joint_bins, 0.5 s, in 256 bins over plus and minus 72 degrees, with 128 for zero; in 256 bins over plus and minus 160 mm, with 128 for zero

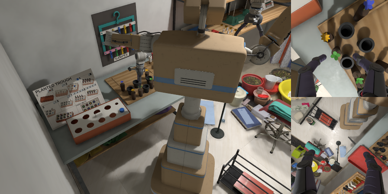R joints 153 33 -113 115 -83 52 75, 292 -251 528, 0 0 -100, 0 100 0, 126, tips 0 -74 146, 0 74 147. L joints 65 73 -99 122 -72 -26 -16, 206 430 132, -5 11 -99, 90 43 0, 70, tips 0 44 146, 0 -43 146. Torso joints 660. Base. Camera -996 -69 1127, 70 27 -66, 31 -95 -5

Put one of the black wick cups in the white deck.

128 128 128 128 128 128 128 255 128 128 128 128 128 128 137 113 133 100 130 143 82 143 128 128 128 128 128 128 128 128 128 128
